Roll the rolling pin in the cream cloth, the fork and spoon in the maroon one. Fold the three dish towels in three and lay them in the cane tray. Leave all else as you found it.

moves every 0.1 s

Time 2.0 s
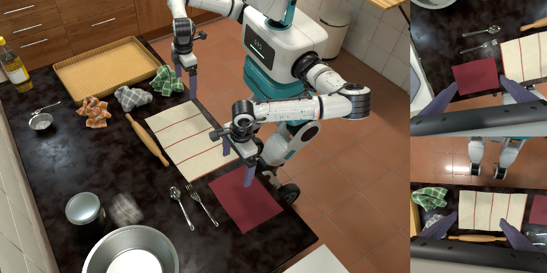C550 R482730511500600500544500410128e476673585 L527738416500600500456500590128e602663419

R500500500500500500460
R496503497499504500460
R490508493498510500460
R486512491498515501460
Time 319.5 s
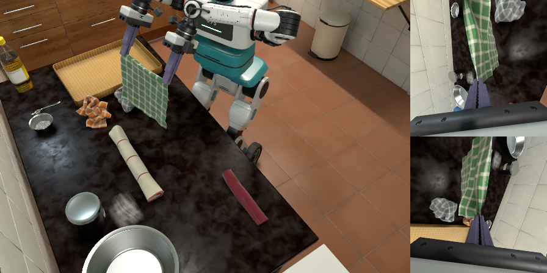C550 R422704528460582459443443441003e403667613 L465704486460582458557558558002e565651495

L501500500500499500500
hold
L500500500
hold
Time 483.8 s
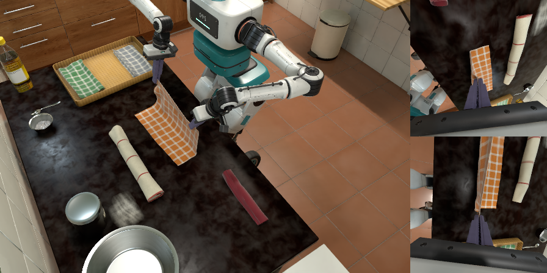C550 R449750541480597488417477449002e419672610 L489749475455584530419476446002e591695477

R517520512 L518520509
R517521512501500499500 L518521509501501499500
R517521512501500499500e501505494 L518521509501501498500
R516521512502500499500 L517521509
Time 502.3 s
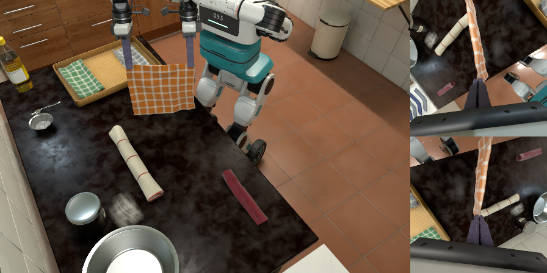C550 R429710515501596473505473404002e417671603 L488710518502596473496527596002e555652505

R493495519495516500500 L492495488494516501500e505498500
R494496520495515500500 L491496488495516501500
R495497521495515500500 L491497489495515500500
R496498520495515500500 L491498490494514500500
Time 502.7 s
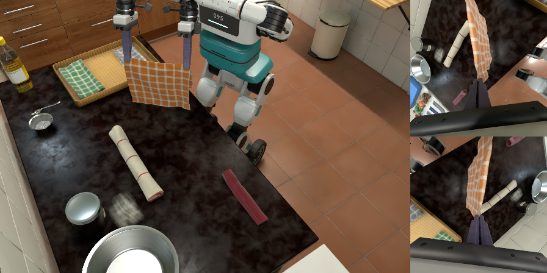C550 R426708525492593465480464409002e412671616 L483708512493594465520535591002e556652505

R498499512497509500500 L494499494496509501500
hold
hold
hold
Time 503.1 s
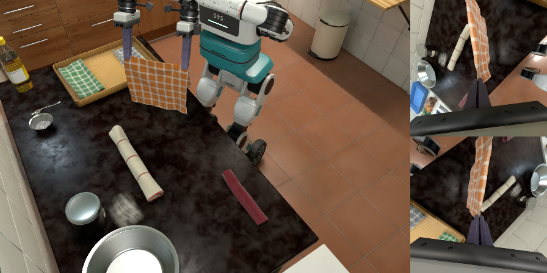C550 R426708527490593464475463411002e411671619 L482708511490593464525538589002e557653504

hold
L500500500
R500500500
hold
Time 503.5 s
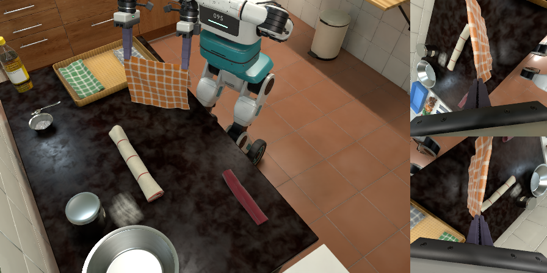C550 R426708527490593464475463411002e411671619 L482708511490593464525538589002e557653504

B500500498
B500500492
B500500481
R499500501500501500500 B500500468
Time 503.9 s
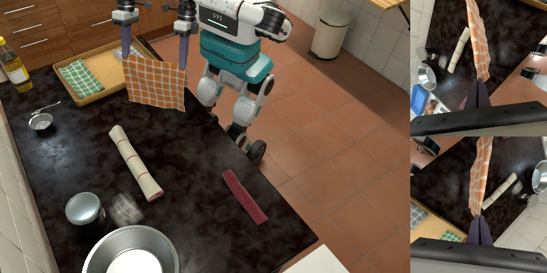C550 R422708532489593464471463412002e411671623 L479708513489593464528538588002e554653504

L499500501 B500500456
L499500501500501500500 B500500446
R500500501 B500500438
R500500501 B500500432
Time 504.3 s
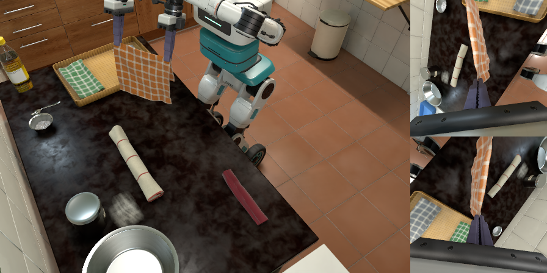C550 R411708553482593467456463418002e415671643 L463708525483593467544537582002e537653503

B500500428
L499500501 B500500425
B500500425
B500500427
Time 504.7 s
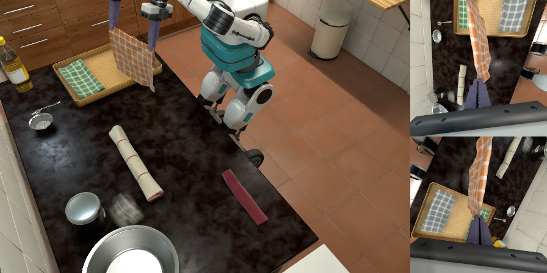C550 R401708584475593472439463430002e426671670 L445708545476593472561537570002e512653506

B500500430
R500500500 B500500436
B500500444
L501500499 B500500453
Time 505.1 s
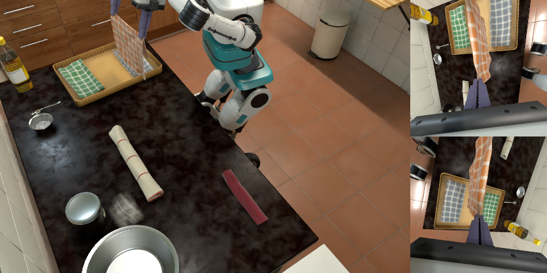C550 R399708610471593477427462443002e440671691 L435708563471593477573538557002e492653513

R500500499 B500500463
B500500475
R500500499 L500500499 B500500488
R500500498 L500500498
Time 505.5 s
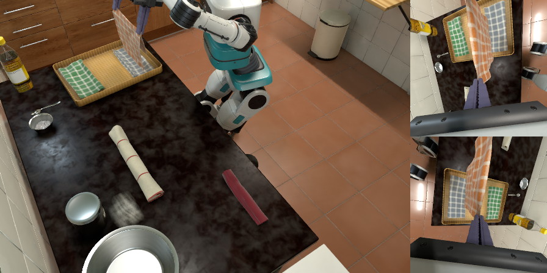C550 R399708619469593479423463448002e447671698 L432708570469593479577538552002e485653517

hold
hold
hold
hold
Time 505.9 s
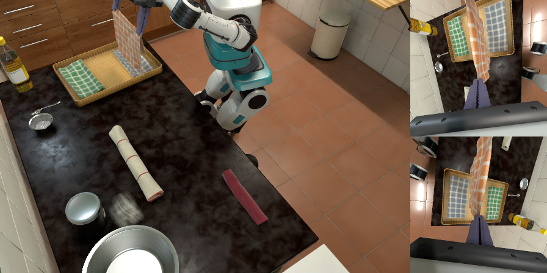C550 R399708618469593479423463448002e447671698 L432708569469593479577538552002e485653516

hold
hold
hold
hold
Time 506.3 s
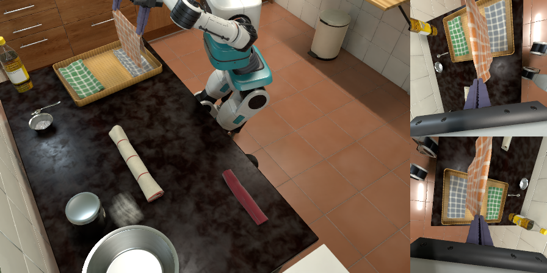C550 R399708618469593479423463448002e447671698 L432708569469593479577538552002e485653516

hold
hold
hold
hold
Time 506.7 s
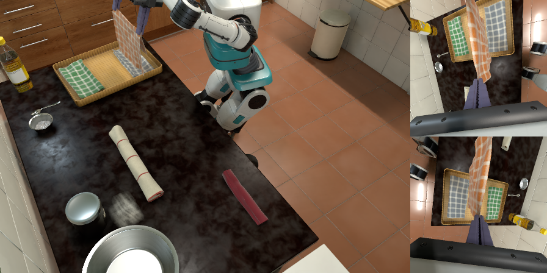C550 R399708618469593479423463448002e447671698 L432708569469593479577538552002e485653516

R497500502 L497500503
R483500515 L484500516
R469500529 L470500529
R465501533 L465501533
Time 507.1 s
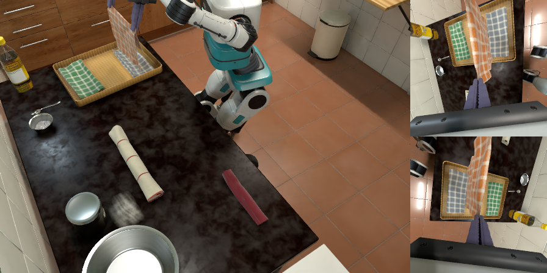C550 R390708627470593479423463448002e447673700 L424708578470593478577537552002e480654524

R469500529 L469500529500500501500
R476499522 L476500523
R482500517 L481500518
R489502511500500501500 L488503511e497501514
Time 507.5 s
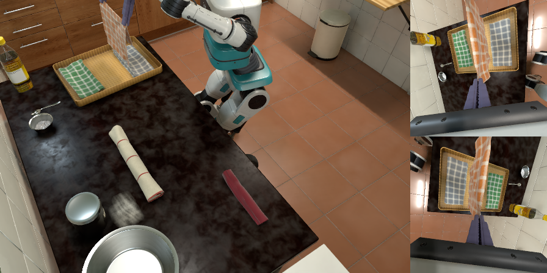C550 R380708636469593479423463448002e447675702 L414708588470593478576537553002e475656539

R494506505 L494507505
R498519501 L498520502
R500531500 L500531501
R500524500 L500523500
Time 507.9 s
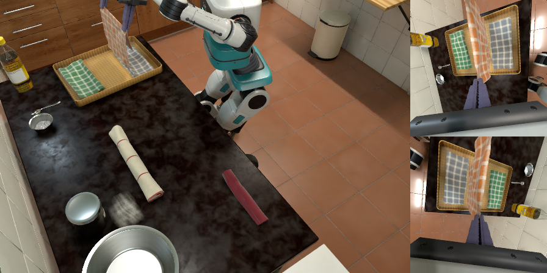C550 R380718637469593479424462448002e447679704 L413718588469593479576538552002e473659539

hold
hold
hold
L499500500
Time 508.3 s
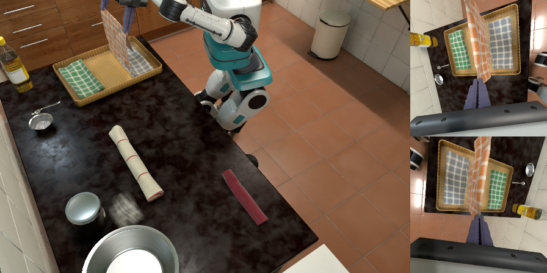C550 R380718636469593479424462448002e447680705 L413718588469593479576538553002e473660538

R500500500
R500500500
hold
hold
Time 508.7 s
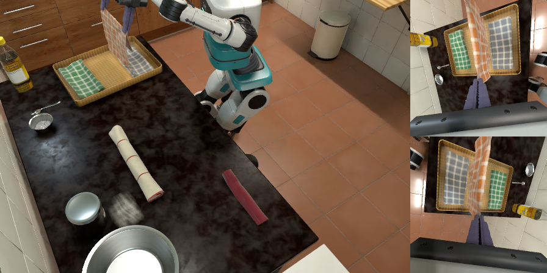C550 R380718636469593479424462448002e447680705 L413718588469593479576538553002e473660539

hold
hold
hold
hold
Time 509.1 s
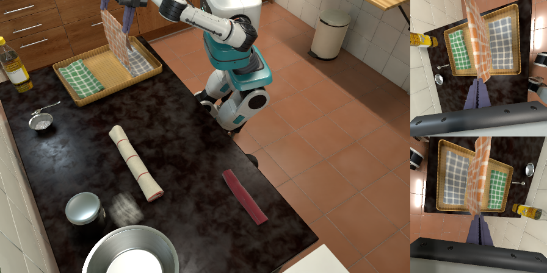C550 R380718637469593479424462448002e447680705 L413718588469593479576538553002e473660539

hold
hold
hold
hold
hold
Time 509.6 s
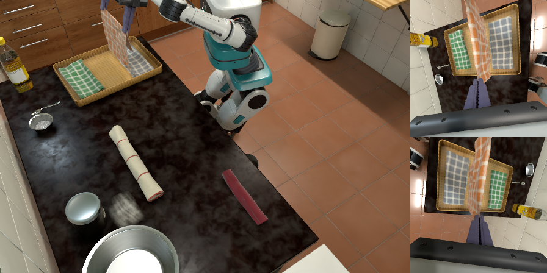C550 R380718637469593479424462448002e447680705 L413718588469593479576538553002e473660539

hold
hold
hold
R495507498500499500500 L495507498
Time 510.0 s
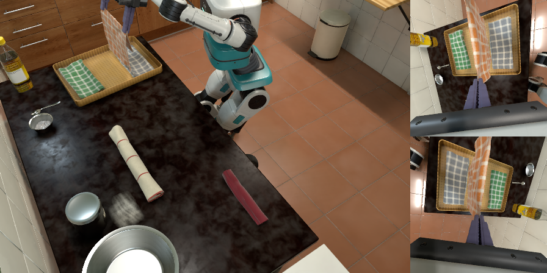C550 R380718637469593479424462448002e447680705 L413718588469593479576538553002e473660539

R490515497 L491515496
R489519496 L490519495
R491518494 L491518494500499500500e497507498
R490515492500500500500 L489515492e497506498
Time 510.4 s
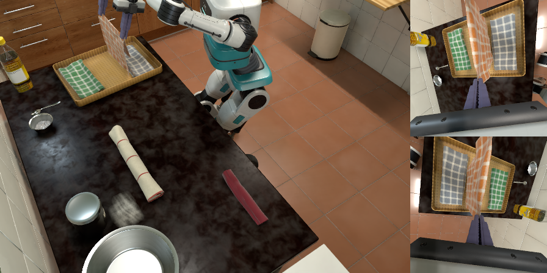C550 R375725635469593478424462447002e445682703 L409725586469593478576537553002e471664538

R486512490 L486512491e497508497
R485511489 L485511489e497508497
R485512490 L486511489
R486512491 L486512490500501501500
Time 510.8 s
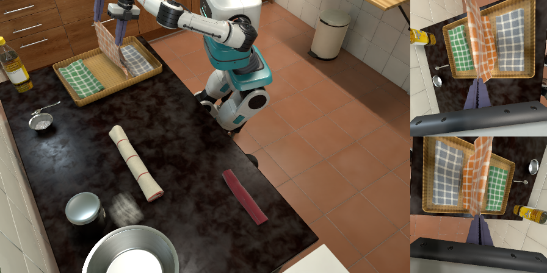C550 R369731630470593478424463447002e442684696 L403730582470593478576537553002e469667537

R487513491499500501500 L486513491499501502500
R487514490499500502500 L487514491
R487513491 L487513491499500501500
R487514491 L487514491
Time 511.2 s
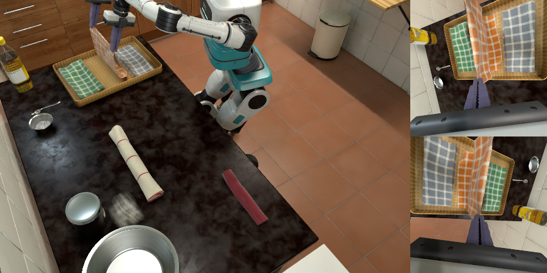C550 R363737626468592478425461447002e439687691 L397736578468592478576539553002e468672536

R487514491499500501500 L488515491500500501500
R487515491 L488515491500500501500
R488515492499501501500 L488514491499500501500
R488514491 L488515492499500501500
